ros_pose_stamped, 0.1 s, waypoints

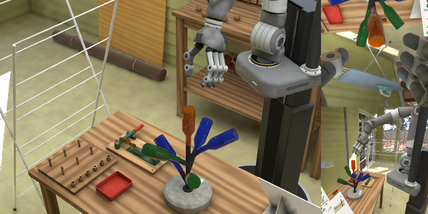R 483 204 547, 36 19 -91, -32 94 7, 80, tips 0 -52 176, 30 50 178, 0 51 178, -30 50 178. Base. Camera 1116 1429 1388, -30 -76 -58, -92 38 -3
pose: {position: {x: 0.4826, y: 0.2037, z: 0.5473}, orientation: {x: -0.153, y: 0.966, z: 0.069, w: 0.198}}
gripper: {position: 0.0800}
thumb: {thumb_x: 0.0000, thumb_y: -0.0523, thumb_z: 0.1757}
index: {index_x: 0.0303, index_y: 0.0499, index_z: 0.1779}
middle: {middle_x: 0.0000, middle_y: 0.0509, middle_z: 0.1782}
ring: {ring_x: -0.0303, ring_y: 0.0500, ring_z: 0.1783}
base: {forward: 0.0000, left: 0.0000, turn_left: 0.000}

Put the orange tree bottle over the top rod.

pose: {position: {x: 0.4688, y: 0.1966, z: 0.5575}, orientation: {x: -0.152, y: 0.967, z: 0.069, w: 0.191}}
gripper: {position: 0.0812}
thumb: {thumb_x: 0.0000, thumb_y: -0.0528, thumb_z: 0.1757}
index: {index_x: 0.0303, index_y: 0.0502, index_z: 0.1779}
middle: {middle_x: 0.0000, middle_y: 0.0511, middle_z: 0.1782}
ring: {ring_x: -0.0303, ring_y: 0.0504, ring_z: 0.1783}
base: {forward: 0.0003, left: 0.0000, turn_left: 0.000}
